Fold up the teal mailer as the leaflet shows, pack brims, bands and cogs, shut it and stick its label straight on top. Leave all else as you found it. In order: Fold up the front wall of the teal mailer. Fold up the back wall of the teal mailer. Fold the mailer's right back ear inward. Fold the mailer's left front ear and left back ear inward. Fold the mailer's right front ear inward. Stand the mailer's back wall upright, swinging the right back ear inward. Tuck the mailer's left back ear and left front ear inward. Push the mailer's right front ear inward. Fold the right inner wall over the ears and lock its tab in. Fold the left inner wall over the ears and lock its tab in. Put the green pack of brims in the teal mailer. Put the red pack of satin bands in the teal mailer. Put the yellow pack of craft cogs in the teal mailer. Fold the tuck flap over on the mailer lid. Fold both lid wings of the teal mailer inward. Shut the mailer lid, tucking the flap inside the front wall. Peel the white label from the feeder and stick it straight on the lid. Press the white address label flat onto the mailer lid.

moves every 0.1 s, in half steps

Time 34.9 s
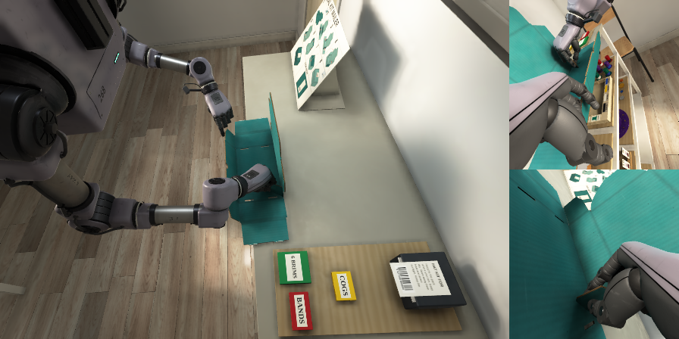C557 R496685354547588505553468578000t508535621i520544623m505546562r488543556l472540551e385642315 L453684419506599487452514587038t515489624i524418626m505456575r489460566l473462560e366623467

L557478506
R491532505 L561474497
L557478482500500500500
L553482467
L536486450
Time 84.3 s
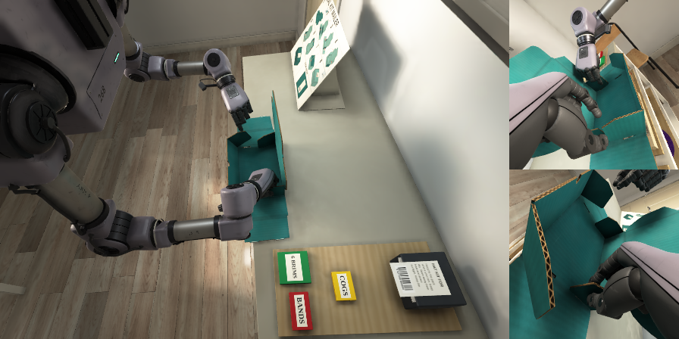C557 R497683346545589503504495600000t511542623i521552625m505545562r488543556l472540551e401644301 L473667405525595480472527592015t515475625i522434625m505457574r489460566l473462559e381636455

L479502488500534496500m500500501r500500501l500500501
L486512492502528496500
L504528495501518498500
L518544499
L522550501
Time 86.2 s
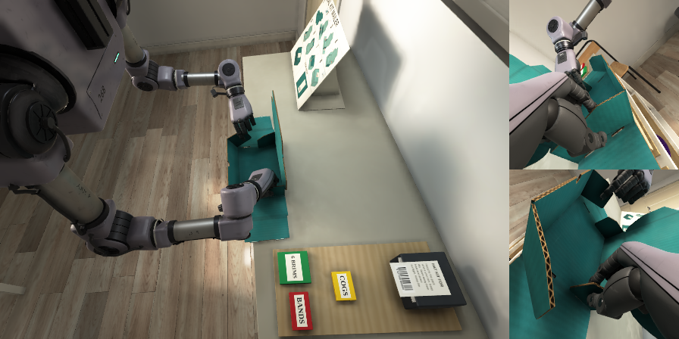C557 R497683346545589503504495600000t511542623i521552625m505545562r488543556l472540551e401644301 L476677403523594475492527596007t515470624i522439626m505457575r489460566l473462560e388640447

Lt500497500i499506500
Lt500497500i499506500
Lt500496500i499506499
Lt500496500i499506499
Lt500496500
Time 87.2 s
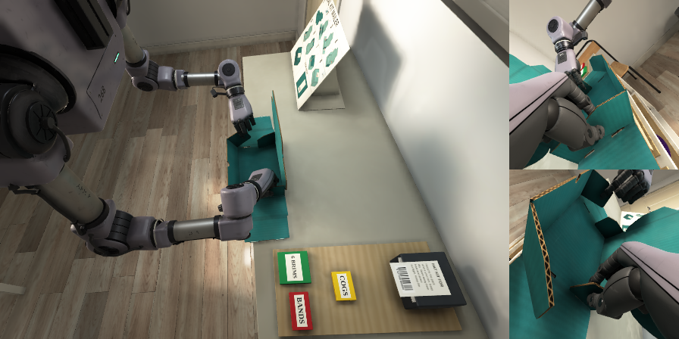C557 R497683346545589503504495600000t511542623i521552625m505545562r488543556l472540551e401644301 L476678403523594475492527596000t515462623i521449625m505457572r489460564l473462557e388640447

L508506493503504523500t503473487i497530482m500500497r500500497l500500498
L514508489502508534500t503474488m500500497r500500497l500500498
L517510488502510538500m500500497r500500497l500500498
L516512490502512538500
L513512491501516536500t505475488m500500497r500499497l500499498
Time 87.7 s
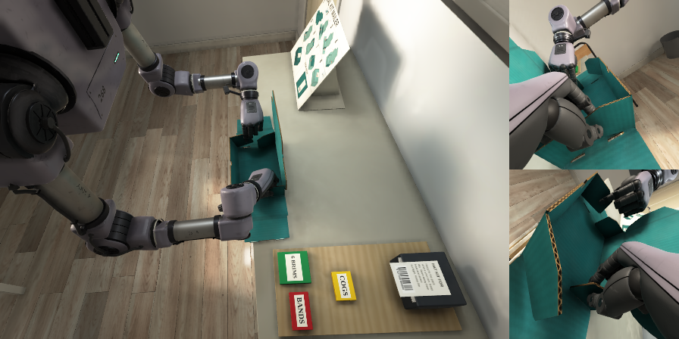C557 R497683346545589503504495600000t511542623i521552625m505545562r488543556l472540551e401644301 L479680400492597476491523597000t514461623i521449625m505457567r489460559l473462554e404642441

L512512492499520535500
L510512492498520534500m500500497r500499498l500499498
L507512494498516528500
L503514497500510515500m500499498r500499499l500499499
L500516500
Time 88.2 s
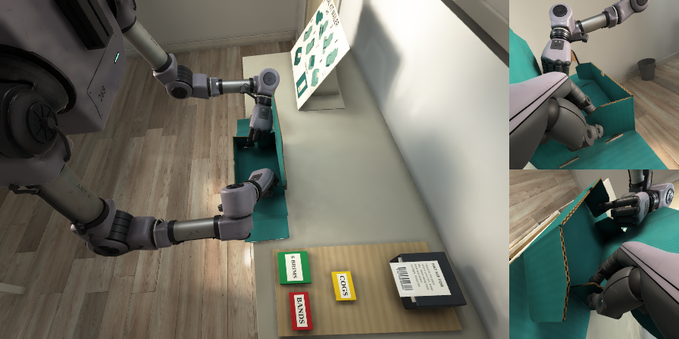C557 R497683346545589503504495600000t512542623i521552625m505545562r488543556l472540551e401644301 L481682398468592477499524597000t514460623i521449625m505456563r488458557l472461551e421641435

L499518502
L498520504
Lt505474488i498529483r500499499l500499500
hold
hold
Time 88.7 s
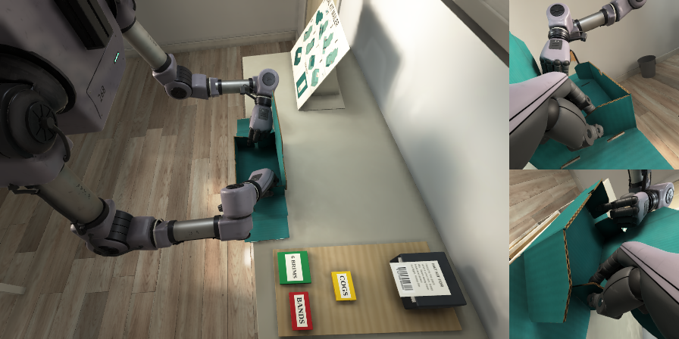C557 R497683346545589503504494600000t511542623i521552625m505545562r488543556l472540551e401644301 L481683398472593477500524597000t514460623i521449625m505456563r488457556l472459550e420641435

L496516505
R497500501500500500500
hold
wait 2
R499500502500500500500
hold
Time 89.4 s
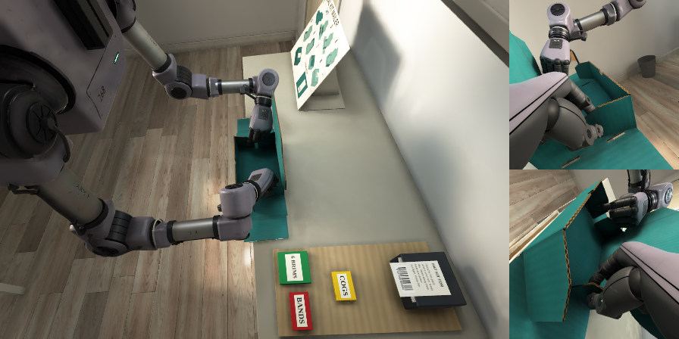C557 R496683346546589503504494600000t512542623i521552625m505545562r488543556l472540551e400644301 L481683398472593477500524597000t514460623i521449625m505456563r488457556l472459550e421641435

hold
hold
hold
R499500502500500500500
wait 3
Rt504519492i499480489 L495518502
Rt501503499i500496499 L491520500t505475488i498528483
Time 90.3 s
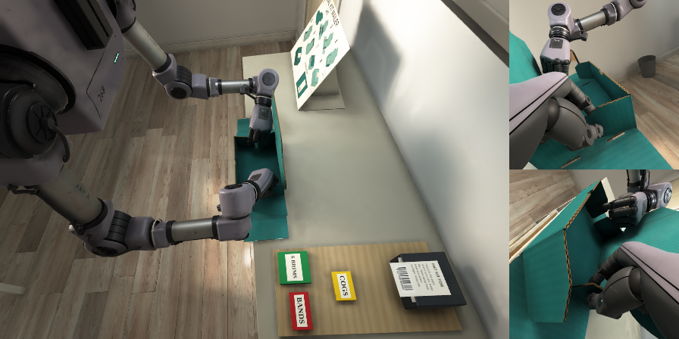C557 R496683346546589503505494600000t512542623i521552625m505545562r488543556l472540551e400644301 L481683398472593477500524597000t514460623i521449625m505456563r488457556l472459550e421641435

R497504501498498504500t500499500i500501500
R497506501496496505500 Lt505476489i498528484
R496498500t500500499i500501500
R494480499
R486456498t500497500i500504500
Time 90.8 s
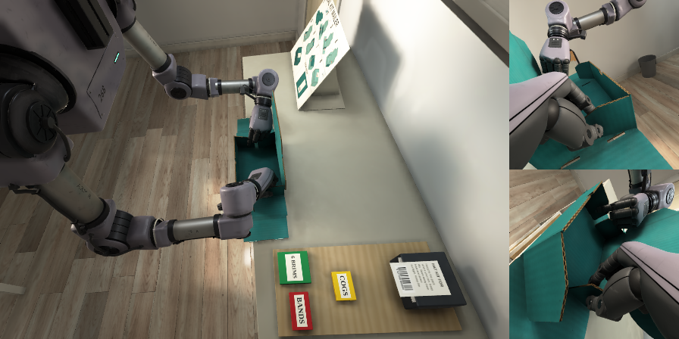C557 R496682346544590503503496600000t512539623i521555626m505545562r488543556l472540551e401644301 L481683398472593477500524597000t514460623i521449625m505456563r488457556l472459549e420641435

R481442493t502491501i501509500m500499505r500498504l500499503
R471444482503504508500t502487501i501512500m500498507r500497506l500499504
R465458471506508516500t502488501i501511500m500498508r500498508l500499504
R461476460510512522500m500500506l500499505
R460488453512516526500m500501504r500500504l500499504
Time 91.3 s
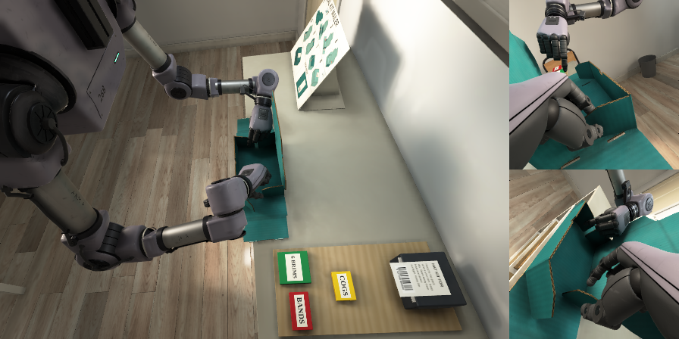C557 R489670341537593504509493599016t514525624i522568625m505543571r489540564l473539556e399642290 L481683398472593477500524597000t514460623i521449625m505456563r488457556l472459549e420641435

R458496448514518531500t501499500m500501503l500499504
R456496447514518531500
R458496448513518530500
R458498448512518527500
R465514457509514524500
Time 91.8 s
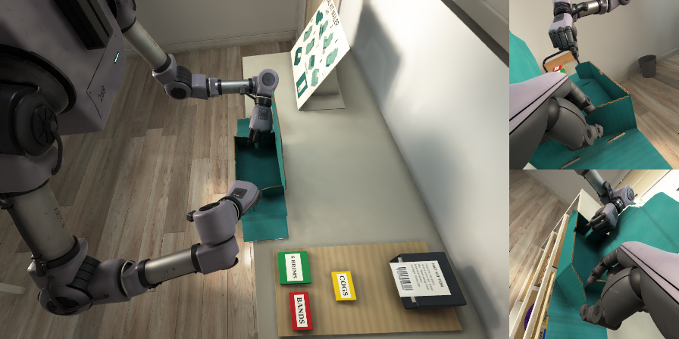C557 R478669328513599511527486595017t515524624i522569625m505544574r489540566l473538560e396633268 L481683398472593477500524597000t514460623i521449625m505456563r488457556l472459549e420641435

R472534470508510517500
R486556487505506509500
R494566495
R497548501
R497520501
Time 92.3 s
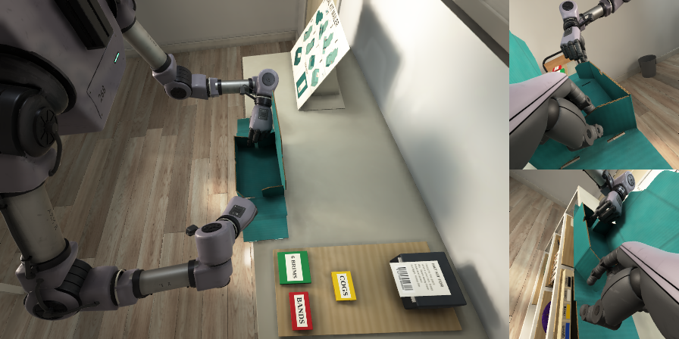C557 R474681324505599515533484593017t515524624i522569625m505544574r489540566l473538560e392633269 L481683398472593477500524597000t514460623i521449625m505456563r488457556l472459549e420641435

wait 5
R497500501
hold
hold
hold
R518500513500496500500
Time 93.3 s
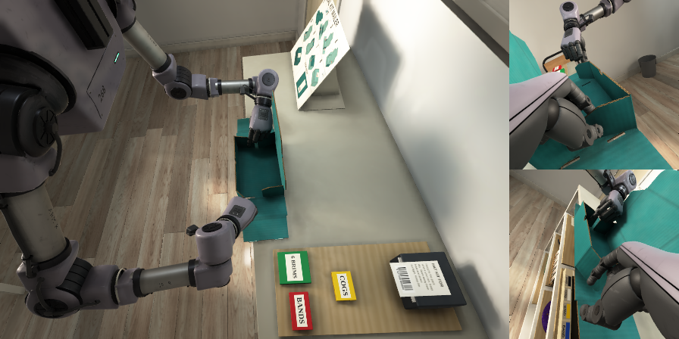C557 R474681324505599514533485593017t515524624i522569625m505544574r489540566l473538560e392633269 L481683398472593477500524597000t514460623i521449625m505456563r488457556l472459549e420641435

R538498528500494500500
R543496540500492500500
R532500541500490500500
R522500539500490500500
R512500532500492500500
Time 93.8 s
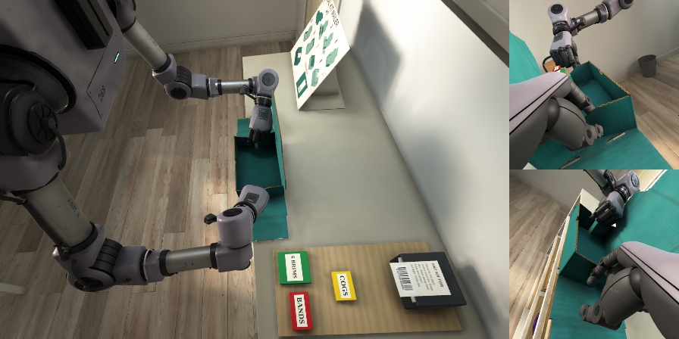C557 R483680334505599515525485596017t515524624i522569625m505544574r489540566l473538560e401640281 L481683398472593477500524597000t514460623i521449625m505456563r488457556l472459549e420641435

R504500520500494500500
L492520503
L492522503499498506500
L492524503501498503500
L492526503502498501500
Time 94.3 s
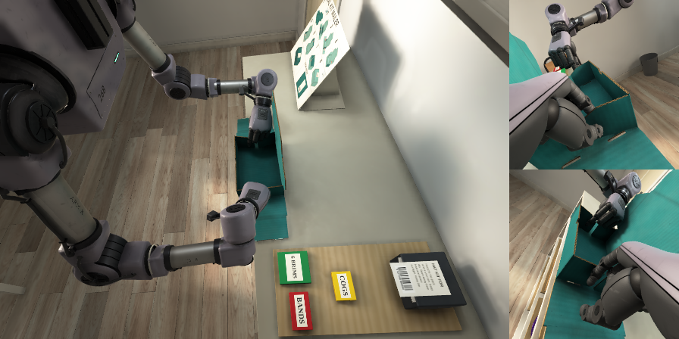C557 R483681336504599515523485596017t515524624i522569625m505544574r489540566l473538560e403641284 L481683398475594477500524597000t514460623i521449625m505456563r488457556l472459549e419641435

L492528503501498503500
Ri500502500 L492528503501498503500
Ri500502501 L491528505500498504500
L491526505499500506500
L491526505500500509500
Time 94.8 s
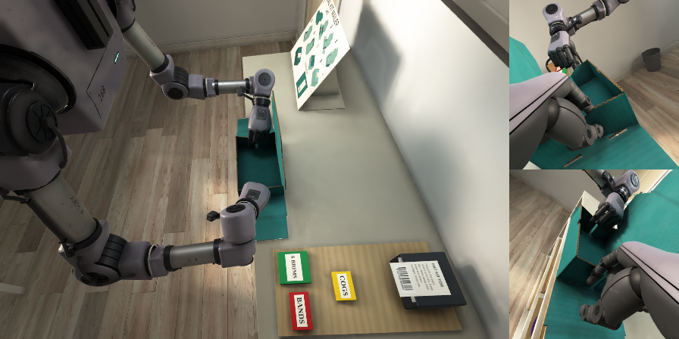C557 R483681335504599515523485596018t515524624i523570626m505544574r489540566l473538560e403641284 L482684398480595477501524597000t514460623i521449625m505456563r488457556l472459549e417642436

hold
hold
L490528502501498507500
R496498494i500500499 L488530501
R490486469
R483472442i500499499 L488530501500500509500
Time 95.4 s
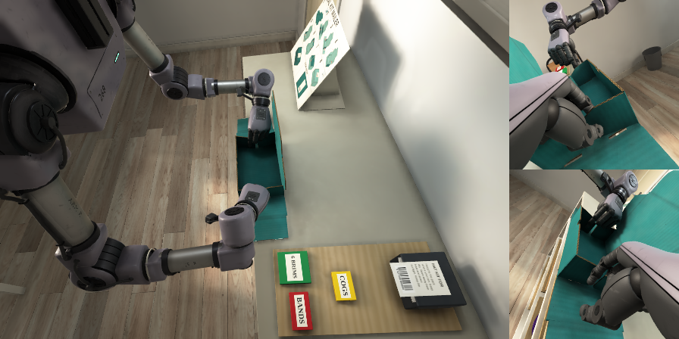C557 R483679332504599515523485596018t515524624i523570625m505544574r489540566l473538560e403640281 L482684398481595477500524597000t514460623i521449625m505456563r488457556l472459549e417642436

R469460424i500499500
R459460431
R468472455
hold
hold
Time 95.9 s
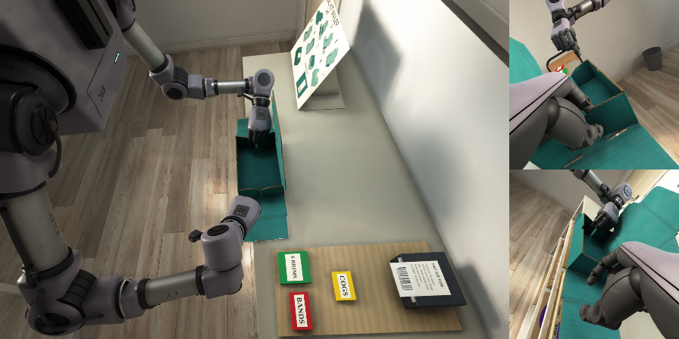C557 R477672320505599515523484596017t515524624i522569625m505544574r489540566l473538560e398630262 L482684398481595477500524597000t514460623i521449625m505456563r488457556l472459549e417642436

hold
R496500498499500502500
hold
Rt500499501i500502501m500500501
Rt500491502i501511502m500501512
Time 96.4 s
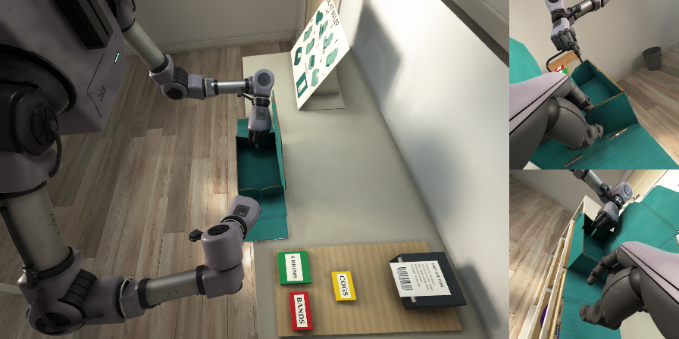C557 R477672320504599514523485596019t515523625i523571626m505544575r489540566l473538560e399630263 L482684398481595477501524597000t514460623i521449625m505456563r488457556l472459549e417642436

Rt500479502i502520502m500513534
Rt500471500i503529499m500544547
Rt500473497i502525497m500557536
Rm500547515
Rm500524501
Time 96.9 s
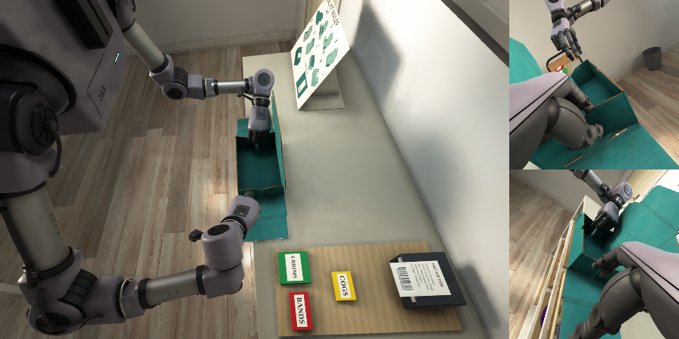C557 R477672320504599514523485596096t515489623i526604625m505601626r489540566l473538560e399630263 L482684398481595477501524597000t514460623i521449625m505456563r488457556l472459549e417642436

hold
hold
R488504483514506493500t500506502i500498501m500499500
R477506468526514488500t500510501i500495500m500495500
R471510454531518486500t500512501i499492500m500491500 L488530501
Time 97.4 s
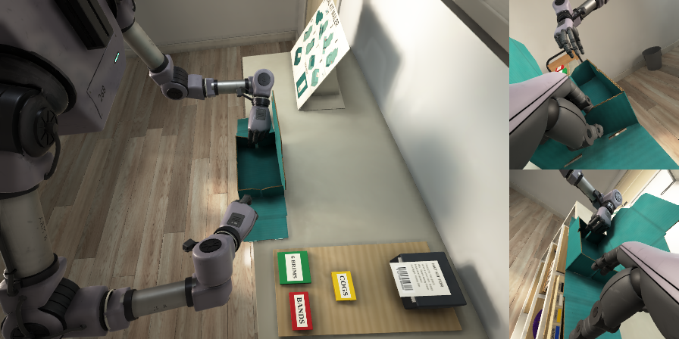C557 R475672316510596525528473592090t515496625i525600626m505602625r489540566l473538560e393626258 L482684398481595477500524597000t514460623i521449625m505456563r488457556l472459549e416642436

R474508457532518484500t500511500i499491500m500490500 Lt504477490i498527485
R474510457533518485500t500510500i499491500m500489500
R473514459532518484500t500504500i499494500m500489500
R469528466532518484500t500504500i500495500m500495500
R463546476532518484500i500495500m500496500
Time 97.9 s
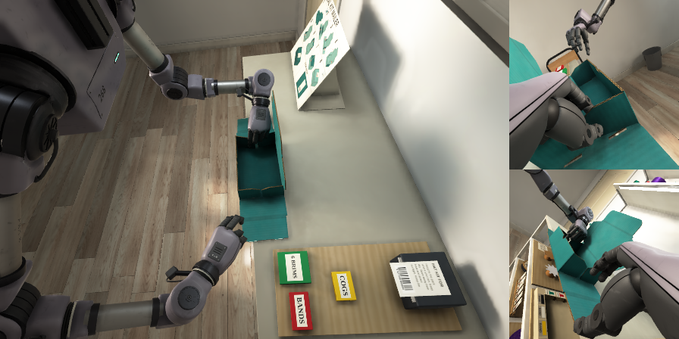C557 R469676308528583549535444575067t515506625i524588625m505588625r489540566l473538560e379619256 L482684398481595477501524597000t514459623i521449626m505456563r488457556l472459549e416642436

R460560486532518484500t500508500i500497500l500500499
R457570489532518484500t499500500i500499500m500499500l500500499
R458572492532516484500t500504500i500497500m500497500
R459574494531516486500t500498500i500499500m500499500l500500501
R469578501526514488500l500500501
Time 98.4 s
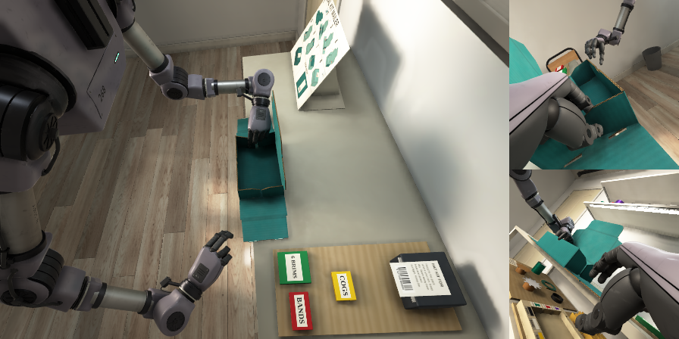C557 R460692306547561564535421550060t515510625i524585625m505585625r489540566l473538559e374630274 L481684398481595477501524597000t514459623i521449626m505456563r488457556l472459549e416642436

R485580509519510491500
R512578517511506496500
R536570521
R553542518
R558512509
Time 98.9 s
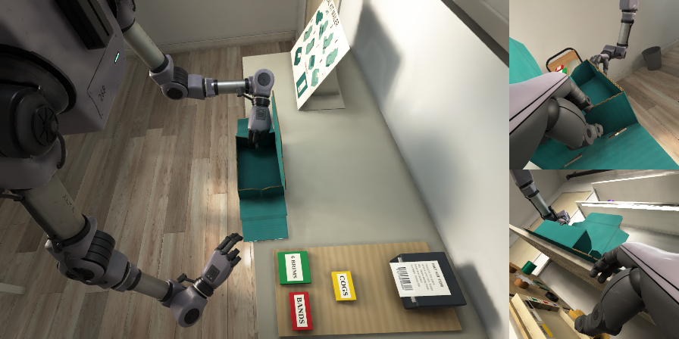C557 R468707310552554566534416543061t515509625i524585625m505585625r489540566l473538560e393640287 L482684398481595477501524597000t514459623i521449626m505456563r488457556l472459549e416642436

R537482501499498502500
R514462498500500500500
R497452497501500498500
R496448498
R496446505500498500500
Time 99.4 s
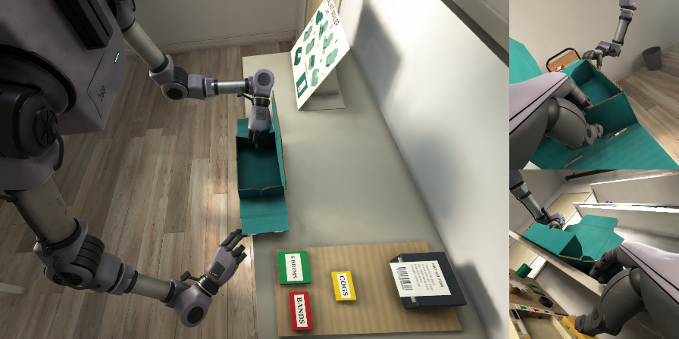C557 R471697310552554566533416543061t515509625i524585625m505585625r489540566l473538560e389639284 L482684398481595477501524597000t514459623i521449626m505456563r488457556l472459549e416642436

R496442514499496502500m500501500
R498440519498496504500
R499440522497496503500
R507444528494494504500m500502500
R517448534490492507500
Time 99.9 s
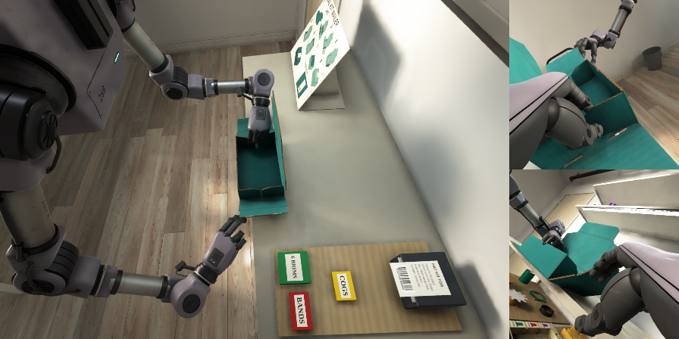C557 R472682316547558566533419548061t515509625i524585625m505585625r489540566l473538560e378634279 L482684398481595477500524597000t514459623i521449626m505456563r488457556l472459549e417642436

R525452538490490508500
R525454540488490508500
R526462539488490508500i500502500m500499500
R527466537488490508500
R518480524i500503500
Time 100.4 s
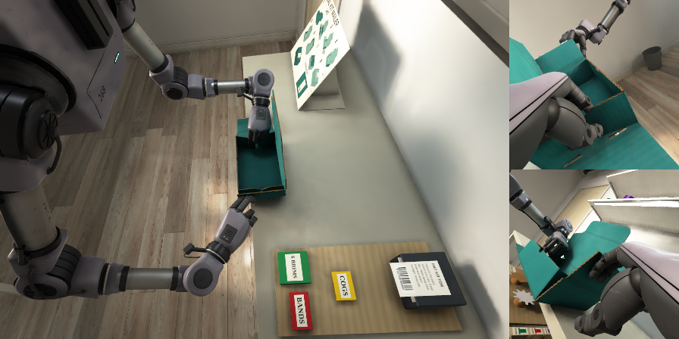C557 R479672326537568563534427559060t515509625i524582625m505586625r489540566l473538560e381634277 L482684398481595477500524597000t514459623i521449626m505456563r488457556l472459549e416642436

hold
Ri501506500
hold
R496500505t500501500i500499500m500498500
R497488521495496502500t500505500i500496500m500495500
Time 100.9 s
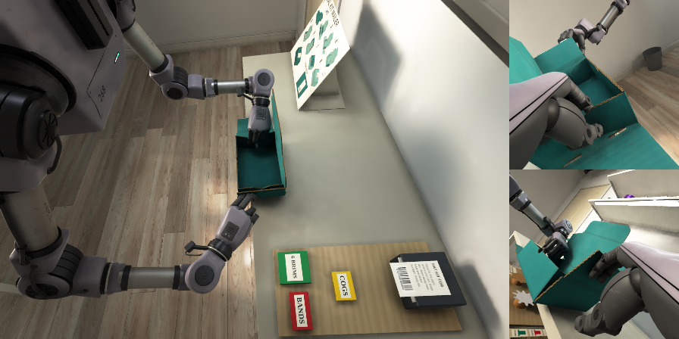C557 R479672326537569563534427559058t515509625i524580625m505584625r489540566l473538560e381634277 L482684398481595477500524597000t514459623i521449626m505456563r488457556l472459548e416642436

R498474539489492504500t500508500i500495500m500492500
R499470555484488501500t500510500i500495500m500490500
R498472561478486501500t500504500i500497500m500495500
R500482557471484500500t500504500m500496500
R501490545470484499500i500499500
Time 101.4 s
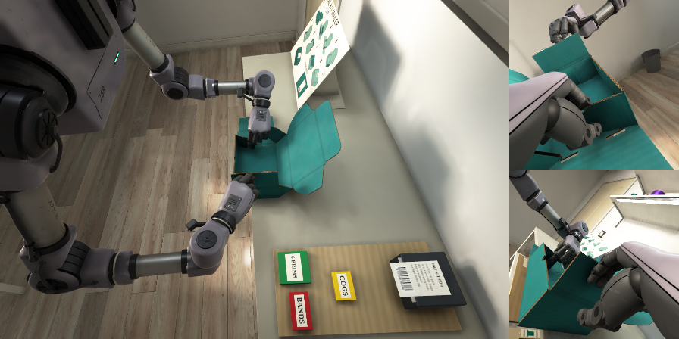C557 R480665339529580553527440575039t515518625i523571625m505574625r489540566l473538560e384636280 L481685398478595477499524597000t513456622i521447626m505456563r488457556l472459551e417642436

R503498537466484498500t501509499i500497500m500495499r500500499l500500498
R501502531464486497500t500502500i500504501m500499500r500500501l500500499
R501508527463486494500r500500501l500500501
R501514522463486494500i501507501l500500501
R501518516463486494500i501508501
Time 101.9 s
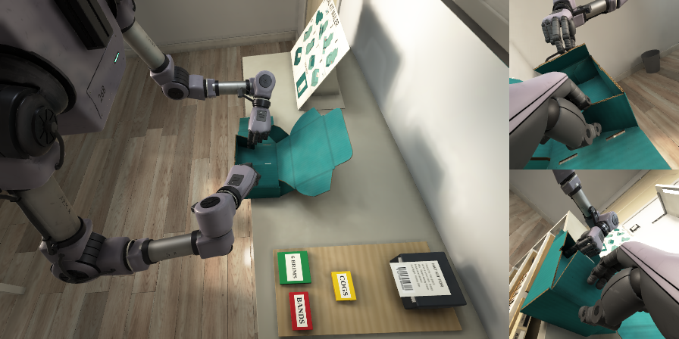C557 R481667345529592528515467593035t515521625i523571625m505573625r489540566l473538560e391640286 L481685398477595477499524597000t513456621i521447626m505456563r488457556l472459551e418642436

R502518514463486494500t500499500
R503520512464486492500i500505501
R503522512464486492500
R506528511468486492500
R507536508475488493500i500502500
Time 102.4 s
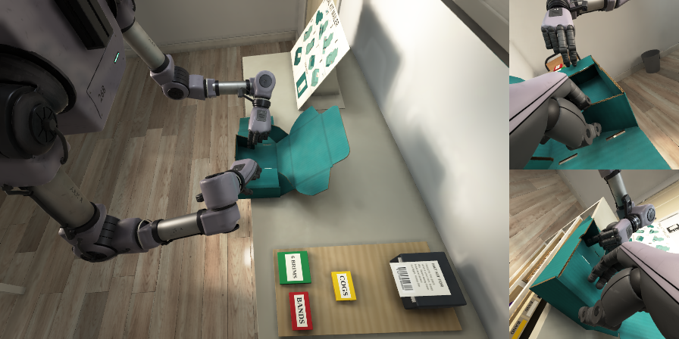C557 R482671347533594505502494600038t515521625i523575626m505573625r489540566l473538560e395643297 L481685398477595477499524597000t513456621i521447626m505456563r488457556l472459551e418642435

R505538509485494495500
R498540508492498498500i500501500
R496544505502500501500i500499500
R497542503511500501500i500498500
R496530498i500497500
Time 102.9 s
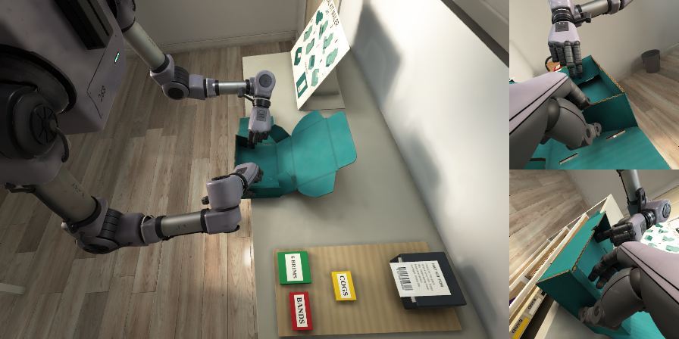C557 R483680349534594506500494600039t515521625i523576625m505573625r489540566l473538560e394643302 L481685398477595477499524597000t513456621i521447626m505456563r488457556l472459551e418642436

R495516497504500500500i500497500
Ri500497500
Ri500497500
Ri500496500 Lt504486494i498522489
L493516501t501495498i499508497
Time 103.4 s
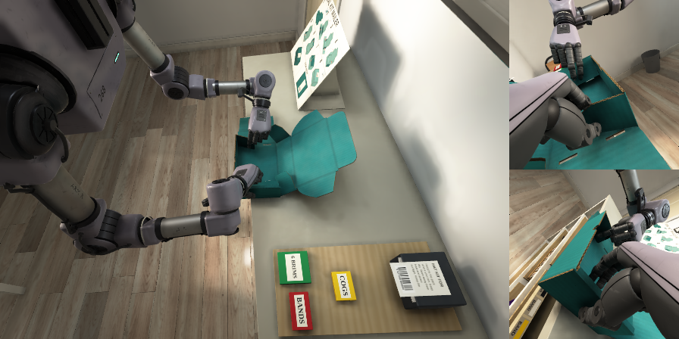C557 R483681349535594506500493600038t515521625i523575626m505573625r489540566l473538560e394643301 L481685398477595477499524597000t513456621i521447626m505456563r488457556l472459551e418642436

Ri500496500 L493512501t500501500i500500499
L493504501i500501500
Ri500496500 L493492501t500502500i500500499
L497472505
L504452511499500497500t500503500i500498499
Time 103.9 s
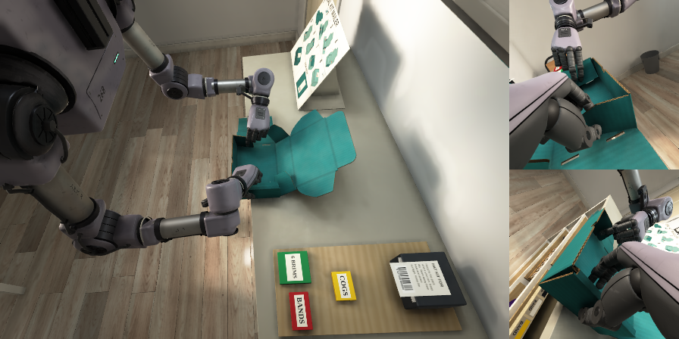C557 R482681349535594506500493600038t515520625i523572626m505573625r489540566l473538560e394643301 L480682399477595477499523597000t512459622i521445626m505456563r488457556l472459551e417642436

L511444514497500492500t501509501i501492499m500501503r500501503l500501502
Ri500499499 L517448516496502485500t502516502i501488499m500501507r500502506l500501504
L527464519494502475500t502516502i501488500m500502507r500503507l500501504
Rt500502499 L533480519494502466500m500500506r500502506l500501505
L534488522493502464500t500504501i500497501m500499505r500501504
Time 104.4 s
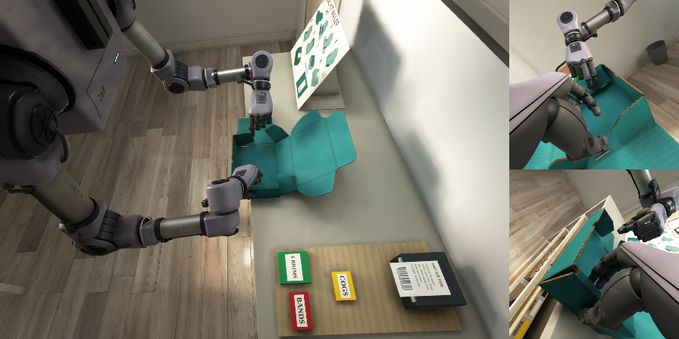C557 R482681349534594506500493600038t515520624i523572625m505573625r489540566l473538560e394643301 L487672403496596473506527596018t515477624i522431625m505457571r489460564l473461556e417640442

Ri500499500 L535490520491502463500t500500501r500500503l500501503
L536490521492502461500l500501502
Rt500502500i500499500 L535490520492502461500l500501502
Ri500499500 L536490521492504461500
Ri500500501 L535492520493504464500
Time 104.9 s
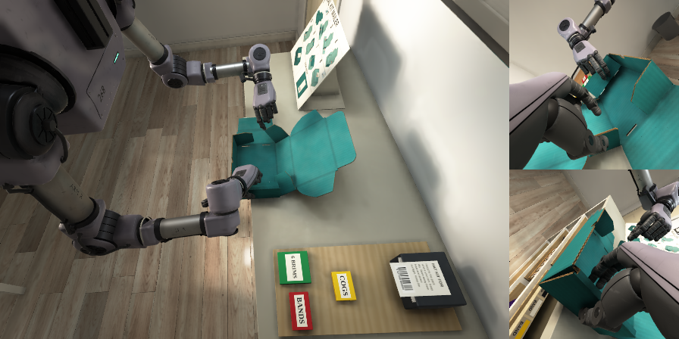C557 R482681349534594506500493600038t515520624i523572625m505573625r489540566l473538560e394643301 L498669409527590466519530594018t515476625i522430626m505456574r489460566l473462560e415639448

L521496512496502476500
L506500505
Rt500503500i500499499
Ri500499499 L500500500
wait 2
Rt501502500 L501500498
